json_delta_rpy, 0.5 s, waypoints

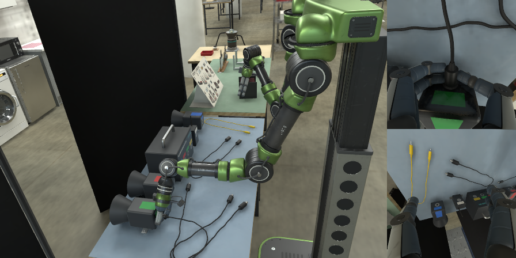R 359 -470 288, 24 27 -93, -8 96 26, 126, tips 0 -75 146, 12 74 147, -12 74 147. L 603 313 54, 18 -6 -98, 3 100 -5, 15, tips 0 16 127, 12 -16 129, -12 -16 130. Base. Camera 166 1146 983, 26 -83 -49, -96 -24 -10

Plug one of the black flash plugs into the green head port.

{"right": {"position": {"x": 2.4, "y": 0.3, "z": -0.6}, "rotation": {"roll": 0.0, "pitch": 0.1, "yaw": 0.0}, "index": {"index_x": 0.0, "index_y": -0.1, "index_z": 0.0}, "middle": {"middle_x": 0.0, "middle_y": -0.1, "middle_z": 0.0}}, "left": {"position": {"x": -2.4, "y": -0.1, "z": 1.0}, "rotation": {"roll": 0.0, "pitch": -0.3, "yaw": -0.1}, "grip": 0.00, "thumb": {"thumb_x": 0.0, "thumb_y": -19.7, "thumb_z": -14.2}, "index": {"index_x": 0.0, "index_y": 17.0, "index_z": -9.0}, "middle": {"middle_x": 0.0, "middle_y": 18.6, "middle_z": -10.6}}, "base": {"forward": 0.5, "left": 0.1, "turn_left": -0.1}}
